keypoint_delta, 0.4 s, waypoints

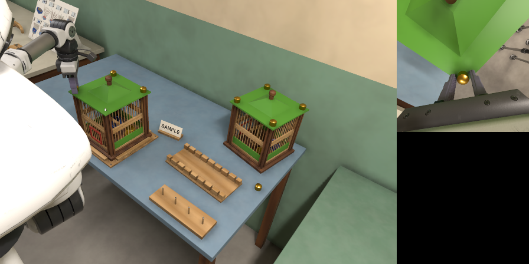R -423 640 1024, 0 100 1, 21 1 -98, 33. Base. Camera 889, 4 63 78, 100 -7 0

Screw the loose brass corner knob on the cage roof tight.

R501500500461501470536500530 B500500500
